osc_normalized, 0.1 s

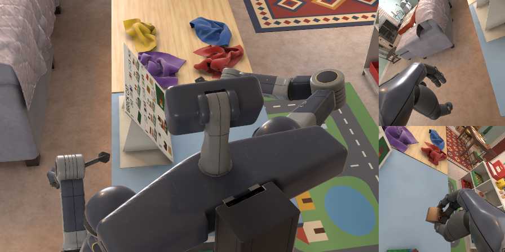R 555 -401 965, 1 0 -100, 72 -69 1, 10, tips 14 31 123, 25 70 126, 5 43 121, -10 41 57, -21 40 52. L 482 199 963, -1 0 -100, -100 0 1, 43, tips 15 -18 124, 24 -76 125, 6 -75 125, -10 -41 66, -21 -39 60. Base. Camera -592 418 2138, 65 -37 -66, -51 -86 -1

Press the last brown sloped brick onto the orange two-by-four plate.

[-0.050, 0.029, 0.017, 0.010, -0.001, 0.186, 1.00, 0.000, 0.000, 0.000, 0.000, 0.000, 0.000, 0.000, 0.000, 0.000, 0.000, 0.000, 0.000, 0.000, 0.000, 0.000, 0.000, 0.000, 0.000, 0.000, 0.000, 0.000, 0.09, 0.000, 0.000, 0.000, 0.000, 0.000, 0.000, 0.000, 0.000, 0.000, 0.000, 0.000, 0.000, 0.000, 0.000, 0.000, 0.000, 0.000, 0.000]
